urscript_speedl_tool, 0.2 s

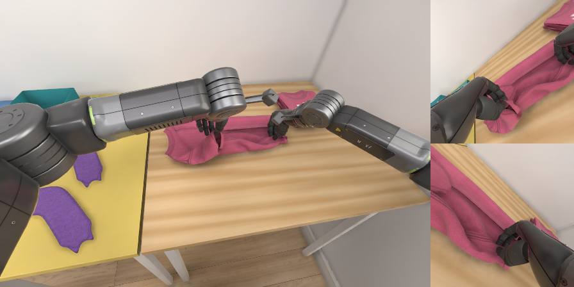R 224 460 469, 0 100 2, -26 -2 96, 0, tips 17 43 122, 24 58 125, 5 58 125, -13 53 121, -28 54 109. L 15 375 390, 0 100 0, 17 0 -98, 0, tips 15 -51 119, 22 -59 125, 4 -55 124, -12 -53 122, -28 -55 109. Base. Camera 478, 2 73 68, 100 -3 0

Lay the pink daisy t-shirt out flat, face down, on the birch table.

speedl(in_tool([-0.005, -0.003, -0.019, 0.04, 0.01, 0.07]), a=5) # right
rq_move(255) # right
set_thumb([0.002, 0.006, -0.001]) # right
set_index([0.000, 0.000, 0.000]) # right
set_middle([0.000, 0.000, 0.000]) # right
set_ring([0.000, 0.000, 0.000]) # right
set_little([0.000, 0.000, 0.000]) # right
speedl(in_tool([0.000, 0.000, 0.000, 0.00, 0.00, 0.00]), a=5) # left
rq_move(255) # left
set_thumb([0.000, 0.000, 0.000]) # left
set_index([0.000, 0.000, 0.000]) # left
set_middle([0.000, 0.000, 0.000]) # left
set_ring([0.000, 0.000, 0.000]) # left
set_little([0.000, 0.000, 0.000]) # left
set_base([0.000, 0.000, 0.00])
